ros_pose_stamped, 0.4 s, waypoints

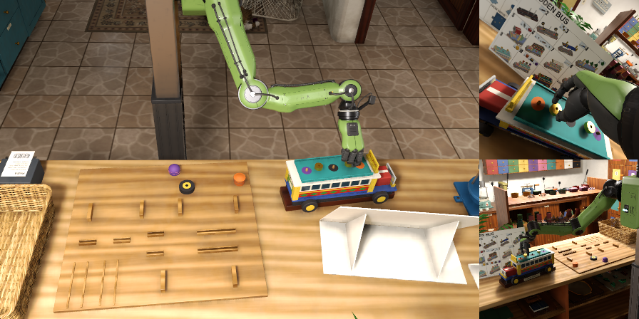R 472 -526 170, 0 -1 -100, 2 -100 1, 3, tips 5 35 125, 26 61 125, 6 44 70, -10 42 62. Base. Camera 1 -1477 1172, 9 69 -72, 100 -8 4
pose: {position: {x: 0.4719, y: -0.5257, z: 0.1697}, orientation: {x: 1.000, y: 0.011, z: 0.000, w: 0.006}}
gripper: {position: 0.0030}
thumb: {thumb_x: 0.0046, thumb_y: 0.0347, thumb_z: 0.1250}
index: {index_x: 0.0262, index_y: 0.0611, index_z: 0.1253}
middle: {middle_x: 0.0064, middle_y: 0.0442, middle_z: 0.0695}
ring: {ring_x: -0.0099, ring_y: 0.0421, ring_z: 0.0619}
base: {forward: 0.0000, left: 0.0000, turn_left: 0.000}

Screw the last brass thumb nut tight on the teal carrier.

pose: {position: {x: 0.4720, y: -0.5258, z: 0.1697}, orientation: {x: 1.000, y: 0.011, z: 0.000, w: 0.006}}
gripper: {position: 0.0000}
thumb: {thumb_x: 0.0177, thumb_y: 0.0446, thumb_z: 0.1209}
index: {index_x: 0.0175, index_y: 0.0521, index_z: 0.1212}
middle: {middle_x: 0.0063, middle_y: 0.0442, middle_z: 0.0696}
ring: {ring_x: -0.0099, ring_y: 0.0421, ring_z: 0.0620}
base: {forward: 0.0001, left: 0.0000, turn_left: 0.000}
